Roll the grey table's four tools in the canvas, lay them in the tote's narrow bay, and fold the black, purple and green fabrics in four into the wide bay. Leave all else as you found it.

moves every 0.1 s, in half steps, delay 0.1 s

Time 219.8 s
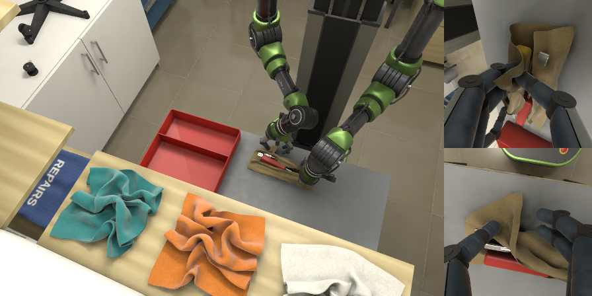C561 R532784408500600500599500485044t500469646i512530647m488530647e522713486 L555777382499587549459544420000t500505647i512495647m488496648e621713432

R500512502
R502508502
R502510502
R502510500
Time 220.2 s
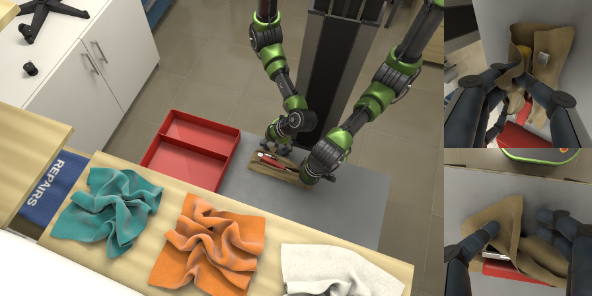C561 R531787408500600500599500484044t500469646i512530647m488530647e522713485 L555777382499587549459544420000t500505647i512495647m488496648e621713432

R500510500
R500508500
hold
hold
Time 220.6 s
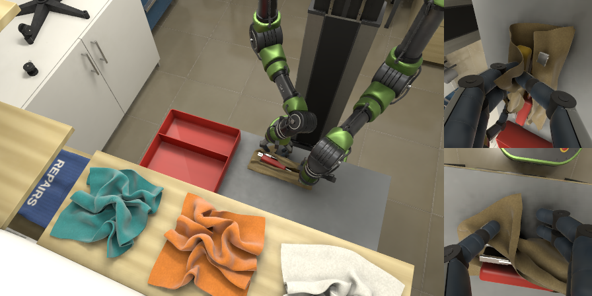C561 R532789408500600500599500484043t500469646i512530647m488530647e522713485 L555777382499587549459544420000t500505647i512495647m488496648e621713432

hold
Rt500499500
R499502504500500502500t500502500i500499500m500498500
R499500504501500508500t500506498i500496499m500496499
R497498504501500510500t500508498i500494499m500494499
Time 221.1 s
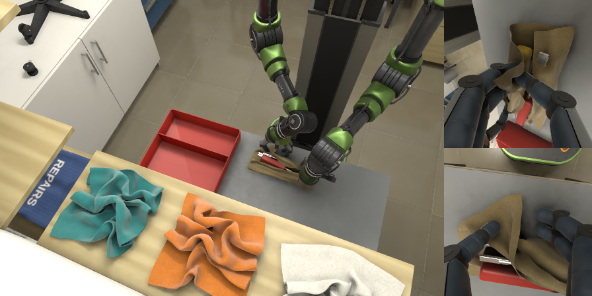C561 R532789408499600500599501484043t500470646i512530646m488530647e522714485 L555777382499587549459544420000t500505647i512495647m488496648e621713432

R495500503501500508500t500508498i500493499m500493499
R493500503
R493500503t500505499i500495499m500495499
R493500503t500503500i500496500m500496500
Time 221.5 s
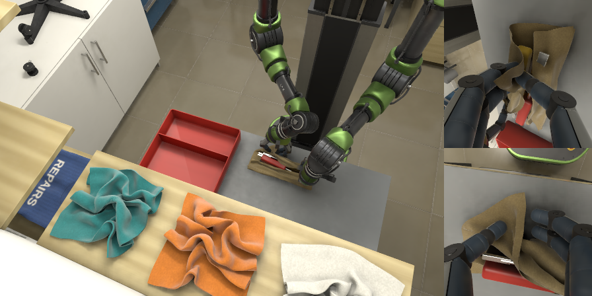C561 R531789408495600501599505484028t500478643i512523645m488523646e522714484 L555777382499587549459544420000t500505647i512495647m488496648e621713432

R493500503t500504500i500496500m500496500
hold
R496500501t500504500i500496500m500496500
R496500501t500504499i500496499m500496499
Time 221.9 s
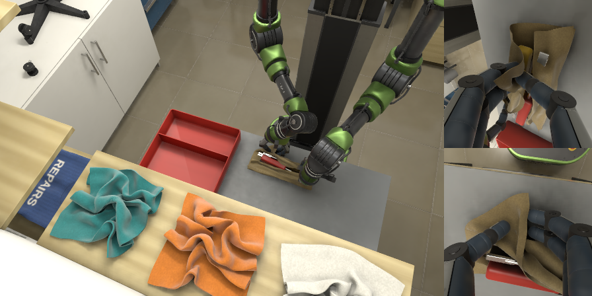C561 R530789408495600501599505484020t500482643i512519645m488519645e522714485 L555777382499587549459544420000t500505647i512495647m488496648e621713432

Rt500504499i500496499m500496499
R498500502t500504499i500496499m500496499
Ri500497500
hold
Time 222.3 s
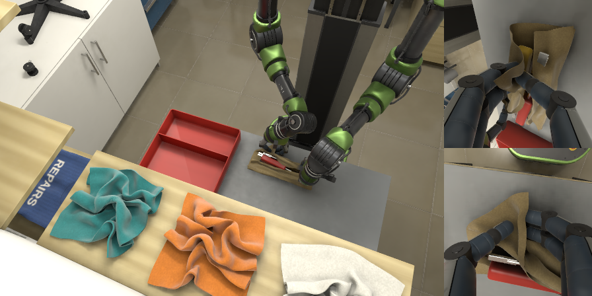C561 R529789408495600501599505484011t500487642i512515644m488515644e522714485 L555777382499587549459544420000t500505647i512495647m488496648e621713432

Rt500502500i500498500m500498500
R502500502i500498500m500498500
R504500501
R506500501t500502500i500498500m500498500
R506498501m500498500
R506498501t500502500i500498500
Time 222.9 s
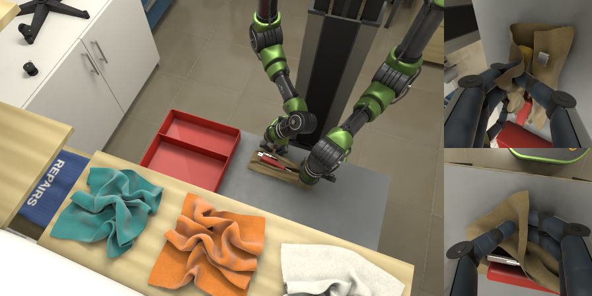C561 R529789408495600501599505484006t500489642i512512645m488512644e522714485 L555777382499587549459544420000t500505647i512495647m488496648e621713432

Rt500502500i500498500m500498500
hold
Rt500502500i500498500m500498500
Ri500498500m500498500
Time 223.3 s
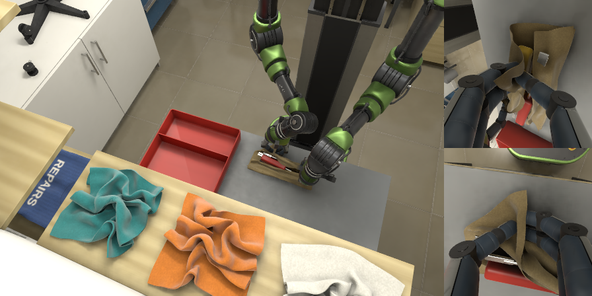C561 R530789408495600501599505484000t500492642i512509645m488510644e522714484 L555777382499587549459544420000t500505647i512495647m488496648e621713432

R500500502t500502500
Ri500498500m500498500
Rt500502500m500498500
Ri500498500m500498500
Rt500502500m500498500
Ri500498500m500498500
Rt500502500
Rt500503499i500497499m500497499
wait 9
R499494504500494498500
R497488504500488498500
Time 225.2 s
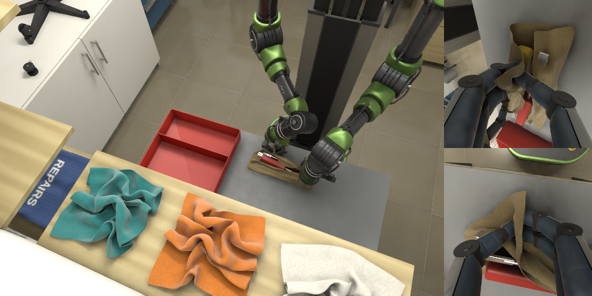C561 R530789408495600501599505484000t500495643i512506645m488507645e522714484 L555777382499587549459544420000t500505647i512495647m488496648e621713432

R493480505501480496500
R491474505501474496500
R489470506499468496500
R489470506499466496500
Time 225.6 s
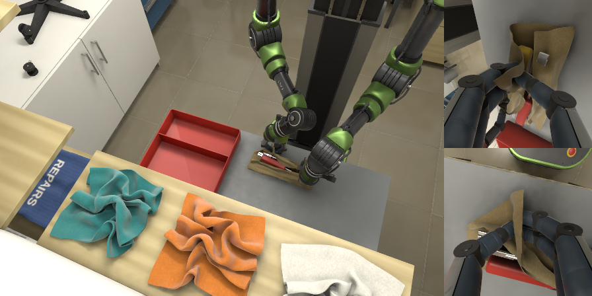C561 R529786409497600501600503494000t500495643i512506645m488507645e521713488 L555777382499587549459544420000t500505647i512495647m488496648e621713432

R488472502501464496500
R486474500503462496500
R486476498503462496500
R484478498500462498500
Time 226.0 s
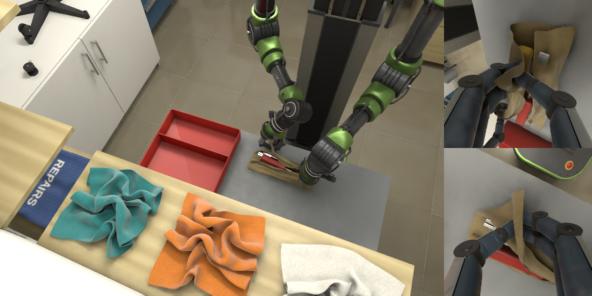C561 R527781409499600501599500516000t500495643i512506645m488506645e520713493 L555777382499587549459544420000t500505647i512495647m488496648e621713432

R484480496500462498500
R484482496502462498500
R485484494502462498500
R485484492505462497500
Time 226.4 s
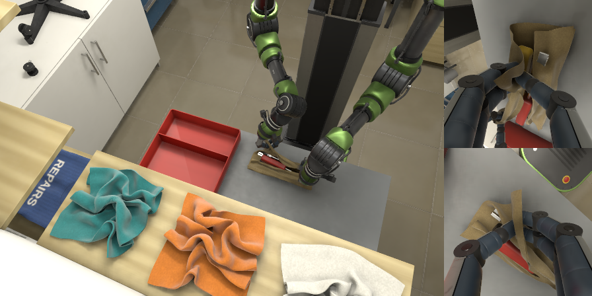C561 R524778408501600502592498539000t500495643i512506645m488506645e520712498 L555777382499587549459544420000t500505647i512495647m488496648e621713432

R486488488505462495500
R484490485507462493500
R484494484509464493500
R485496482511464492500
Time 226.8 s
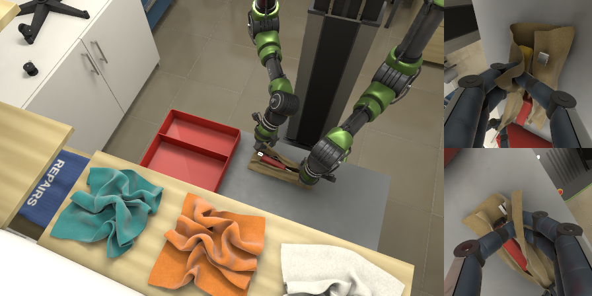C561 R521776406503600506580494559000t500495643i512506645m488506645e521712499 L555777382499587549459544420000t500505647i512495647m488496648e621713432

R485498480514466490500
R485500480516466490500
R485502478516468488500
R486504474518470487500
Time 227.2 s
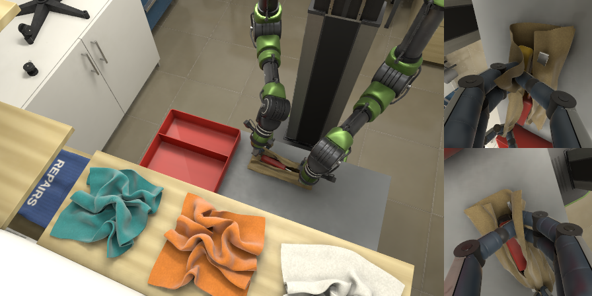C561 R518775403507599515565484574000t500495643i512506645m488506645e524713494 L555777382499587549459544420000t500505647i512495647m488496648e621713432

R486506474520472487500
R488508474520476487500
R491508478516482488500
R494506483512488490500
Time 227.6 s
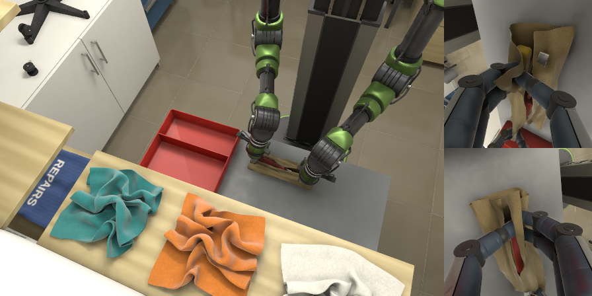C561 R515776399511595529549470582000t500495643i512506645m488506645e524714483 L555777382499587549459544420000t500505647i512495647m488496648e621713432

R497502492507494495500
hold
R500498502
R500498502500500500500
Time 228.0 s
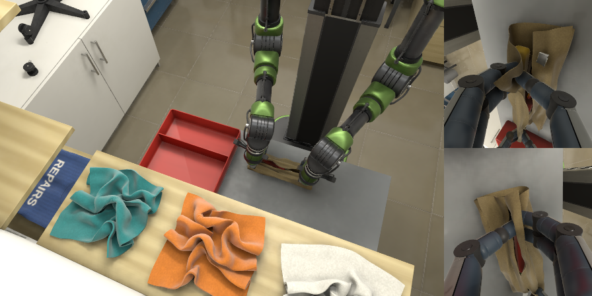C561 R515777396513593535543463582000t500495643i512506645m488506645e524714477 L555777382499587549459544420000t500505647i512495647m488496648e621713432

hold
hold
hold
hold
